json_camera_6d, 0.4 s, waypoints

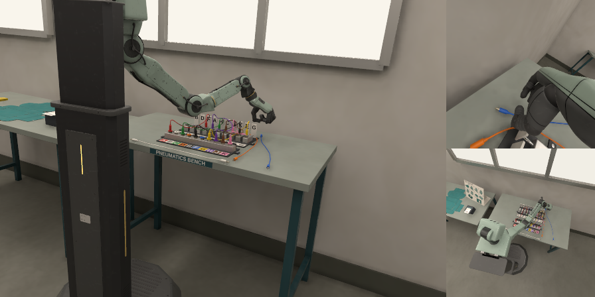R 217 -136 1952, -2 85 52, 97 13 -19, 11, tips 22 35 128, 23 78 131, 8 52 90, -13 48 79. Base. Camera 1400, 7 -95 -31
{"arm": {"position": [0.217, -0.136, 1.952], "rotation": [0.230, -0.502, 0.834, 0.973, 0.134, -0.187], "gripper": 0.011, "thumb": [0.022, 0.035, 0.128], "index": [0.023, 0.078, 0.131], "middle": [0.008, 0.052, 0.090], "ring": [-0.013, 0.048, 0.079]}, "base": [0.000, 0.000, 0.000]}

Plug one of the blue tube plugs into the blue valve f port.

{"arm": {"position": [0.212, -0.105, 1.957], "rotation": [0.221, -0.510, 0.831, 0.975, 0.130, -0.180], "gripper": 0.011, "thumb": [0.022, 0.034, 0.128], "index": [0.023, 0.078, 0.130], "middle": [0.008, 0.052, 0.089], "ring": [-0.013, 0.049, 0.079]}, "base": [0.000, 0.000, 0.000]}
